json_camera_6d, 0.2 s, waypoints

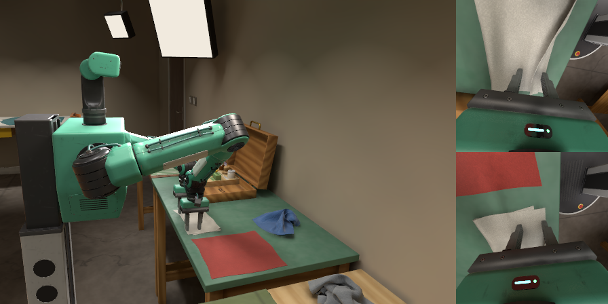R -143 310 1394, -8 97 22, -92 1 -38, 41. L -197 269 1555, -8 97 22, -92 1 -39, 41. Base. Camera 648, 3 -97 -24
{"right": {"position": [-0.143, 0.310, 1.394], "rotation": [0.376, 0.232, -0.897, -0.924, 0.014, -0.383], "gripper": 0.041}, "left": {"position": [-0.197, 0.269, 1.555], "rotation": [0.384, 0.232, -0.894, -0.920, 0.013, -0.392], "gripper": 0.041}, "base": [0.000, 0.000, 0.000]}

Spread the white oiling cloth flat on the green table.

{"right": {"position": [-0.147, 0.311, 1.393], "rotation": [0.377, 0.227, -0.898, -0.924, 0.019, -0.382], "gripper": 0.048}, "left": {"position": [-0.197, 0.271, 1.555], "rotation": [0.381, 0.228, -0.896, -0.922, 0.015, -0.388], "gripper": 0.048}, "base": [0.000, 0.000, 0.000]}
